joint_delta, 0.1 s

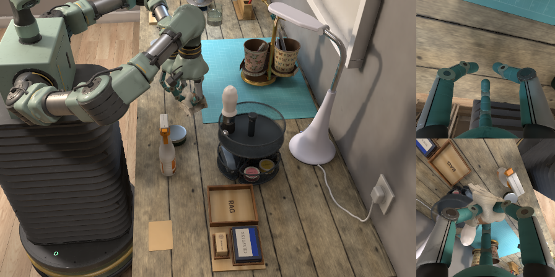R joints 123 40 -96 82 -119 138 57, 502 -266 326, 0 0 -100, -42 91 0, 19, tips 0 -13 145, 18 11 145, -16 11 145. L joints 98 36 -104 111 -115 95 -3, 459 151 56, 0 0 -100, 66 -75 0, 30, tips 0 23 147, 20 -12 147, -21 -12 147. Torso joints 241. Base. Camera 459 -1199 1065, 7 72 -69, 100 -9 0

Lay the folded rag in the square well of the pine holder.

R506499480471501495439486t500514492i484491492m517489491 L500500500500500500500499i500500500m500500500 B500500500
